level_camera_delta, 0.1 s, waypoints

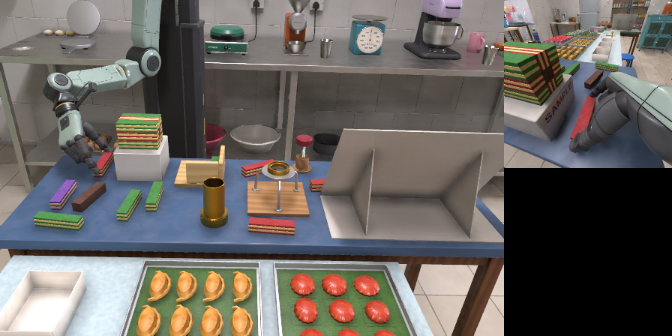R -430 566 1081, 57 82 0, 0 0 -100, 72, tips 20 -7 149, 20 118 150, 8 52 81, -13 48 73. Base. Camera 602, 2 47 88, 100 -3 0

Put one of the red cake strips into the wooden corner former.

R499447489500500500485t501517503i501483503m500500495r500501497
